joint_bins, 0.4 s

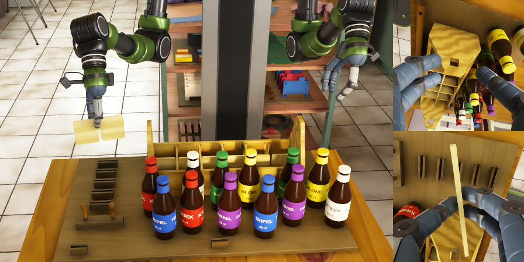R joints 19 14 108 22 -88 143, 567 -350 976, 2 -7 -100, -92 -39 1, 0, tips 0 -6 145, 12 9 146, -12 10 146. L joints 18 -2 137 12 -93 -166, 452 270 1033, 10 -29 -95, 94 34 0, 38, tips 0 28 145, 12 -27 146, -12 -27 146. Torso joints 664. Base. Camera 1645 1 1599, -86 -7 -51, -8 100 0

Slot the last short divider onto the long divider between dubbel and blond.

102 133 152 140 92 122 0 128 128 128 128 128 128 128 128 128 128 128 128 128 128 128 78 128 128 128 128 128 128 128 128 128 128 128 128 128
